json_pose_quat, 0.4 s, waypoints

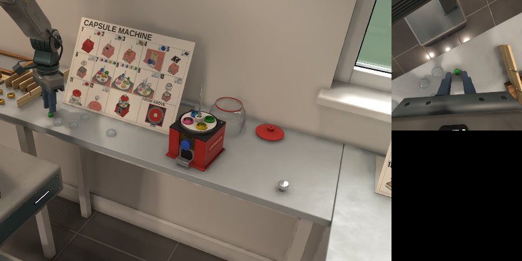R -37 424 39, -3 -8 -100, -93 36 0, 24. Base. Camera 780 -419 718, -29 78 -56, 92 39 7
{"arm": {"position": [-0.037, 0.424, 0.039], "rotation": [0.036, 0.564, -0.825, 0.024], "gripper": 0.024}, "base": [0.000, 0.000, 0.000]}

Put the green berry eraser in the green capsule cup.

{"arm": {"position": [-0.037, 0.424, 0.031], "rotation": [0.036, 0.564, -0.825, 0.023]}}
